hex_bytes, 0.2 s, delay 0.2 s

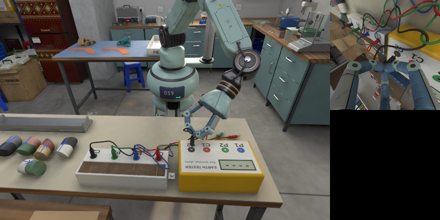R 71 376 422, -61 68 -40, 77 42 -48, 1, tips 0 -10 133, 5 3 131, -9 5 133. Base. Camera 516, -2 56 83, 100 3 0

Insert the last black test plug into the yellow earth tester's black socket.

81981781E800800800FFF800800800800800800800800800800800800
